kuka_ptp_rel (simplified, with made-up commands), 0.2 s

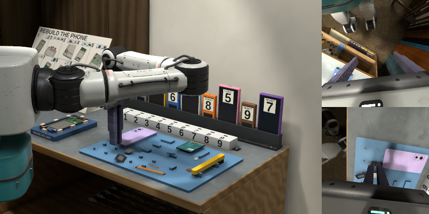R joints 96 77 -95 124 -88 90 -3, 358 -332 40, 0 0 -100, 77 -64 0, 10. L joints 116 45 -88 121 -64 97 -102, 337 159 181, 0 0 -100, 0 100 0, 128. Torso joints 265. Camera -1168 -424 639, 95 -3 -31, -3 -100 1

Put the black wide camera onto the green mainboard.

R: PTP_REL {A1 4.89, A2 -4.84, A3 -2.55, A4 -3.36, A5 2.76, A6 0.73, A7 -5.49}
R: GRIP(9.0)
L: PTP_REL {A1 0.06, A2 -0.03, A3 0.05, A4 -0.19, A5 0.10, A6 0.12, A7 -0.11}
SET_torso({t1 -1.2})
